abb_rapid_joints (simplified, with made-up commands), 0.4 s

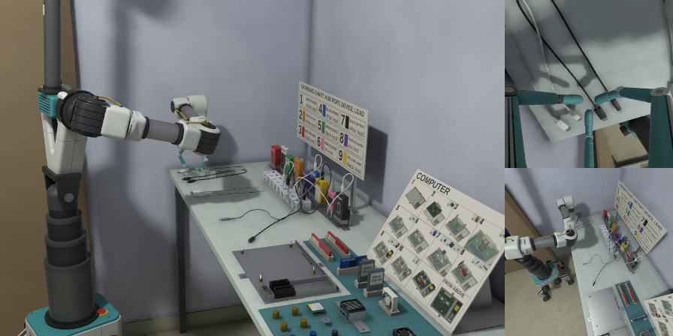R joints 77 14 -79 94 73 -98 -124, 588 56 16, 0 0 -100, -94 -35 0, 23, tips 0 -18 167, 15 9 168, -16 9 168. Torso joints 292. Base. Camera -624 -1906 796, 58 76 -31, 80 -60 1
MoveAbsJ [77.0,14.1,-78.7,93.9,73.0,-97.6,-123.7], v10, fine, tool0;
g_MoveTo 22.9;
Set_thumb [0.0,-17.7,167.4];
Set_index [15.3,9.0,167.6];
Set_middle [-15.6,9.1,168.0];
Set_torso [292.3];
Set_base [0.0,0.0,0.0];

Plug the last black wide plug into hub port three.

MoveAbsJ [74.0,14.1,-80.8,97.2,70.3,-96.0,-121.3], v150, fine, tool0;
g_MoveTo 23.0;
Set_thumb [0.0,-18.3,167.2];
Set_index [15.8,9.8,167.3];
Set_middle [-15.6,9.1,168.1];
Set_base [0.0,0.1,0.0];
